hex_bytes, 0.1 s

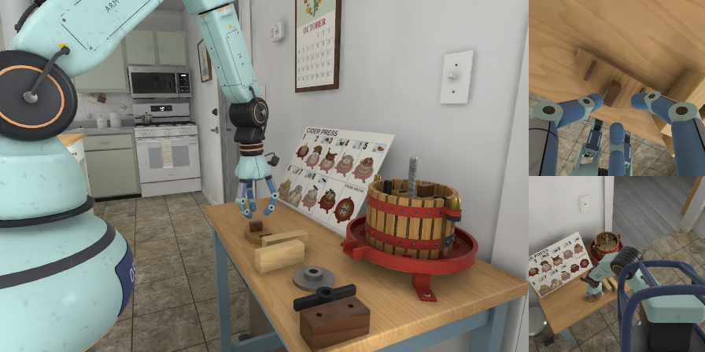R -27 271 779, 4 100 1, 34 0 -94, 37, tips 0 -27 146, 23 13 146, -23 13 146. Base. Camera 351, 0 22 97, 100 2 0

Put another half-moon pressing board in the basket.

800800800800800800BCE800800800800800800800800800800800800
